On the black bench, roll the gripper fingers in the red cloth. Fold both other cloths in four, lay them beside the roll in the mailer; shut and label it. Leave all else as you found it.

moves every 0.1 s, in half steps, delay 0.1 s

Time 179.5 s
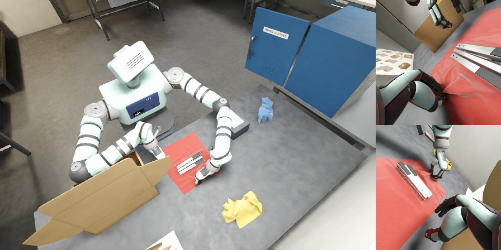C552 R451713359492599511560514421039t512514605i518565606m503566606e382666327 L500728337498600499585502553003t514466601i517452603m503448603e530684420

Lt499513503i500490502m500493502
Lt499513502i501490501m500492501
Lt500512502i501492501m500493501
Lt500511501
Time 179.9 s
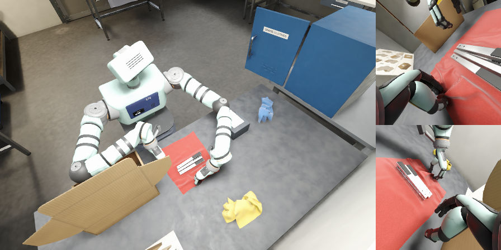C552 R451713359492599511560514421039t512514605i518565606m503566606e382666327 L500728337498600499585502553024t512477604i518441605m503440605e530683420

Lt500509501m500499500
Lt500508501
Lt500498500i500501500
Lt501490499i499505499m500503499
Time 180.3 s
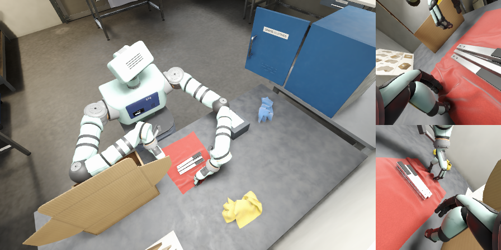C552 R451713359492599511560514421039t512514605i518565606m503566606e382666327 L500728337498600499585502553030t512482604i518440605m503439605e530683420

Lt502482496i499510498m500505499
Lt502478494i499513497m500507498
Lt502479492i500513496m500507498
Lt501489496i500508498
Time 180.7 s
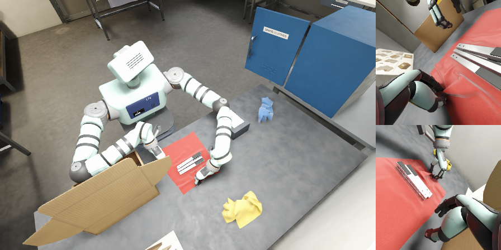C552 R451713359492599511560514421039t512514605i518565606m503566606e382666327 L501728337498600499585502553002t514463600i517451603m503446603e530684420

Lt500498500i500502499m500502500
Lt500500501i500501500
Lt500502501i500500501m500500501
Lt500500501i500502500m500501501
Lt500501501i500501500
Lt500496499i500504499m500503500
Lt500495499
Lt500496499
Lt500498500i500502500
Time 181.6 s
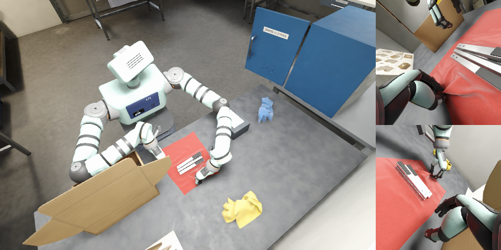C552 R451713359492599511560514421039t512514605i518565606m503566606e382666327 L500728337498600499585503553000t514464602i518452604m503450604e530684420

Lt500500501i500501500
Lt500502501i500500501m500500501
Lt500502501
Lt499503501
Li500499500
hold
Lt500502501
Lt500499500i500501500
Lt500497500i500503500m500501500
Lt500497499
Li500503499m500502500
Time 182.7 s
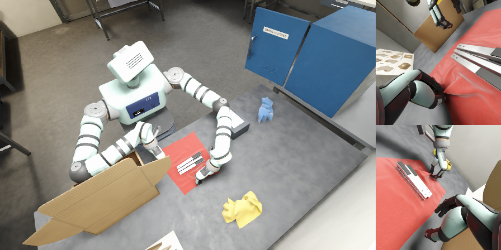C552 R451713359492599511560514421039t512514605i518565606m503566606e382666327 L500728337498600499585503553001t513465603i518453605m503451605e530683420

Lt500497499i500503499
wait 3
L500498503
L500496503
L500490503
L498486504
L495482504m500501500
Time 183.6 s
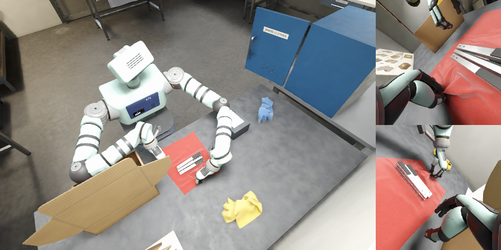C552 R451713359492599511560514421039t512514605i518565606m503566606e382666327 L501727337498600499584502553000t513465603i518453605m503452605e531683421

L497482502
L498482504
L498484504t500496499m500501499
L498488504
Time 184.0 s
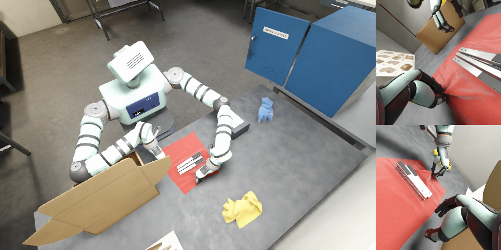C552 R451713359492599511560514421039t512514605i518565606m503566606e382666327 L500724338498600498584502553000t513465603i518453605m503452605e531681421

L497492502i500503499
L498494501
hold
hold
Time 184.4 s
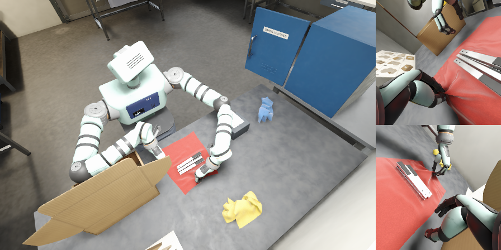C552 R451713359492599511560514421039t512514605i518565606m503566606e382666327 L500723338498600499585502553000t513464604i518453605m503452604e531681421

Lm500501500
hold
L496494505499500498500
L496492508
L494488509496500498500
L493484513495500496500
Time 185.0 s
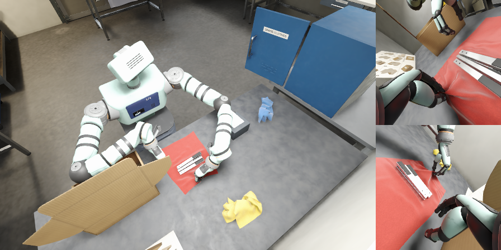C552 R451713359492599511560514421039t512514605i518565606m503566606e382666327 L500722339499600498585502553000t513464604i518453605m503452605e532680422

L492480516494500495500
L491480517492500496500
L489482516493500498500
L491482517494500495500
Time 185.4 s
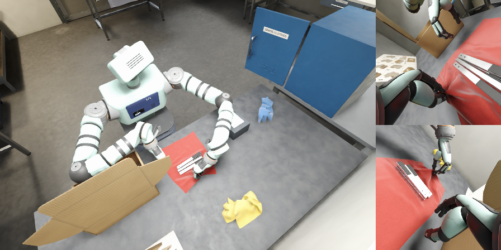C552 R451713359492599511560514421039t512514605i518565606m503566606e382666327 L498718341502600492585502553000t513464604i518453605m503452605e535679426

L489484516494500495500
L489486516494502495500
L489486519494500495500
L489486519494500495500
